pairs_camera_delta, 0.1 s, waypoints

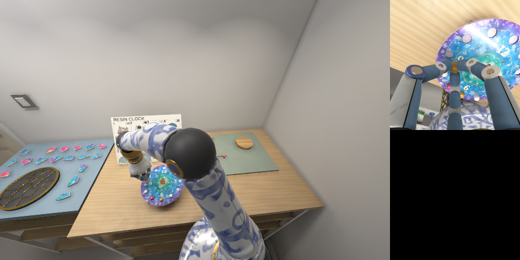R -242 234 633, 1 77 64, 99 -9 9, 10, tips 0 -14 146, 11 6 147, -11 6 147. Base. Camera 704, 0 -77 -64

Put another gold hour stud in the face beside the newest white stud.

position x=-12 y=+20 z=+14 rotation rx=+0.0 ry=+0.0 rz=+0.6 grip=-10 thumb thumb_x=+0 thumb_y=+10 thumb_z=-5 index index_x=-14 index_y=-8 index_z=-8 middle middle_x=+14 middle_y=-7 middle_z=-8 | base forward=+0 left=+0 turn_left=+0.0
